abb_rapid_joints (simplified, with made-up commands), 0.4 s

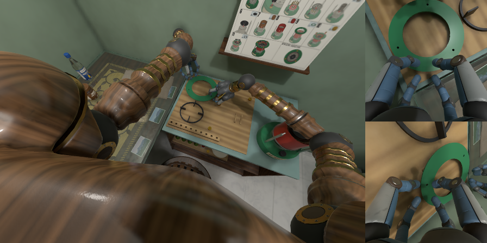R joints 41 61 -96 100 61 -60 42, 702 6 820, 22 44 -87, 91 24 35, 50, tips 0 -35 179, 35 0 179, 0 34 179, -35 0 179. L joints -8 80 115 37 -87 -92 -13, 818 235 819, -23 -45 -87, -91 -23 36, 50, tips 0 35 179, 35 0 178, 0 -35 178, -35 0 178. Torso joints 334. Base. Camera 95 22 1556, 39 16 -91, 37 -93 0
T_ROB_R: MoveAbsJ [40.5,60.9,-95.8,100.0,61.5,-60.0,42.0], v10, fine, tool0;
T_ROB_R: g_MoveTo 50.0;
T_ROB_R: Set_thumb [0.0,-35.1,178.8];
T_ROB_R: Set_index [34.5,-0.4,178.6];
T_ROB_R: Set_middle [0.1,34.5,178.6];
T_ROB_R: Set_ring [-34.9,0.3,178.5];
T_ROB_L: MoveAbsJ [-8.4,80.2,114.6,37.4,-87.1,-92.4,-13.1], v10, fine, tool0;
T_ROB_L: g_MoveTo 50.1;
T_ROB_L: Set_thumb [0.0,35.2,178.7];
T_ROB_L: Set_index [34.5,0.0,178.5];
T_ROB_L: Set_middle [0.0,-34.5,178.5];
T_ROB_L: Set_ring [-34.5,0.0,178.5];
Set_torso [334.2];
Set_base [0.0,0.0,0.0];

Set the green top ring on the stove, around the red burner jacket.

T_ROB_R: g_MoveTo 49.6;
T_ROB_R: Set_thumb [0.0,-35.4,178.8];
T_ROB_R: Set_index [34.3,-0.4,178.8];
T_ROB_R: Set_middle [0.1,34.2,178.8];
T_ROB_R: Set_ring [-34.5,0.3,178.7];
T_ROB_L: MoveAbsJ [-8.3,80.2,114.6,37.7,-87.1,-92.4,-13.4], v10, fine, tool0;
T_ROB_L: g_MoveTo 50.5;
T_ROB_L: Set_index [34.9,0.0,178.6];
T_ROB_L: Set_middle [0.0,-34.9,178.6];
T_ROB_L: Set_ring [-34.9,0.0,178.6];
Set_base [0.0,0.1,0.0];
